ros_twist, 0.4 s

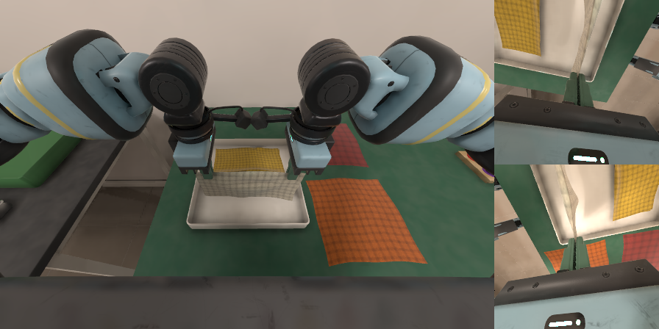R 412 -102 175, 1 1 -100, 100 1 1, 2. L 413 89 175, 1 0 -100, -100 0 -1, 2. Base. Head 0 52. Camera 197 0 479, 62 0 -79, 0 -100 0

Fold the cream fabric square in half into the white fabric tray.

right_twist: {linear: {x: -0.078, y: 0.003, z: -0.024}, angular: {x: 0.00, y: 0.04, z: 0.00}}
right_gripper: {position: 0.000}
left_twist: {linear: {x: -0.081, y: 0.004, z: -0.025}, angular: {x: 0.00, y: 0.04, z: 0.00}}
left_gripper: {position: 0.002}
cmd_vel: {linear: {x: 0.000, y: 0.000}, angular: {z: 0.000}}
head: {pan: 0.00, tilt: 0.00}
